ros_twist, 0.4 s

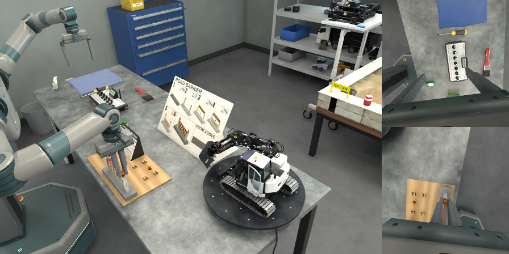R 475 -565 127, 0 0 -100, -98 -19 0, 14. L 509 276 305, 0 0 -100, 98 18 0, 128. Base. Camera 374 -1454 878, 35 76 -55, 89 -45 -6

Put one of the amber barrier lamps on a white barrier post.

right_twist: {linear: {x: 0.001, y: 0.001, z: -0.016}, angular: {x: 0.00, y: 0.00, z: 0.00}}
right_gripper: {position: 0.000}
left_twist: {linear: {x: -0.001, y: 0.001, z: 0.000}, angular: {x: 0.00, y: 0.00, z: 0.00}}
left_gripper: {position: 0.128}
cmd_vel: {linear: {x: 0.000, y: 0.000}, angular: {z: 0.000}}
